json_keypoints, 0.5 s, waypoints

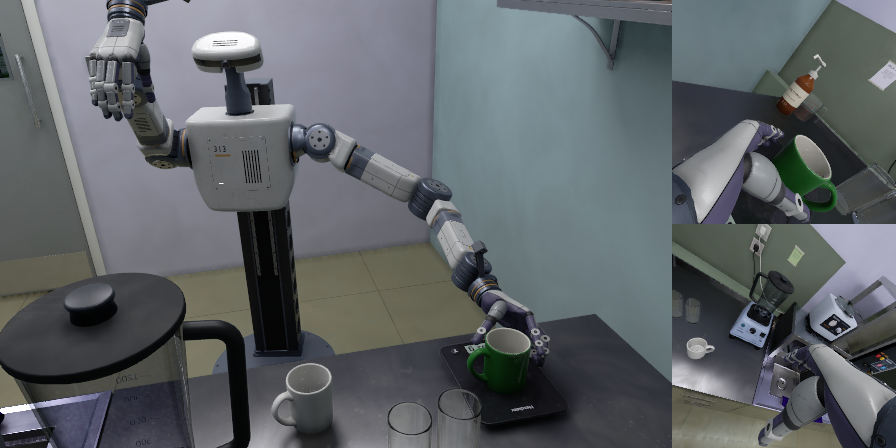R 625 -34 548, 0 0 -100, 100 0 0, 96, tips 15 -12 123, 21 106 124, 4 106 125, -13 107 122, -28 104 102. L 690 613 79, 91 -33 -24, -34 -94 1, 96, tips 15 12 123, 21 -105 124, 4 -106 126, -12 -107 122, -27 -102 104. Camera 1524 359 733, -90 -7 -42, -5 100 -5
{"right": {"points": [625.1, -33.8, 667.6, 567.0, -33.8, 547.7, 683.0, -33.8, 547.6], "thumb": [15.0, -12.0, 123.1], "index": [21.1, 105.6, 124.2], "middle": [4.0, 106.3, 125.3], "ring": [-12.5, 106.7, 121.6], "little": [-28.1, 104.4, 102.2]}, "left": {"points": [580.4, 652.5, 107.7, 670.3, 558.4, 79.2, 709.4, 667.6, 77.8], "thumb": [15.1, 11.9, 123.1], "index": [21.5, -105.4, 124.4], "middle": [4.3, -106.1, 125.7], "ring": [-12.5, -106.5, 121.7], "little": [-27.2, -101.9, 103.5]}}

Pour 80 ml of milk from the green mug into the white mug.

{"right": {"points": [624.6, -33.7, 667.9, 566.6, -33.7, 547.9, 682.6, -33.7, 547.9]}, "left": {"points": [526.3, 672.3, 151.1, 616.1, 578.0, 122.7, 655.4, 687.2, 121.2], "thumb": [15.2, 12.0, 123.3], "index": [21.4, -104.8, 124.6], "middle": [4.3, -105.9, 125.7], "ring": [-12.5, -106.7, 121.6], "little": [-28.0, -104.7, 101.7]}}
